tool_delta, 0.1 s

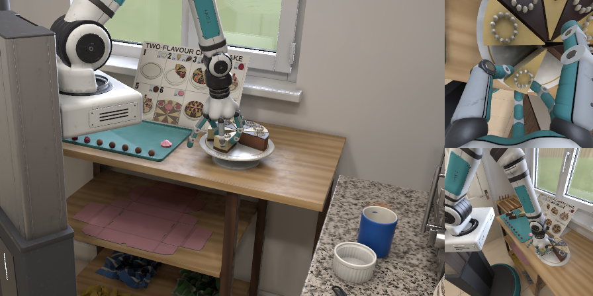R 40 626 1480, 12 98 16, 58 6 -81, 39, tips 0 -28 146, 98 -32 140, 17 23 146, -16 21 145, -98 -32 140. Base. Camera 727, 2 41 91, 100 -6 0

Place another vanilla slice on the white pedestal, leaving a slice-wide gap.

R500499500500500500485t500503500i500500500m498497499r502499499l500500500 B500500500
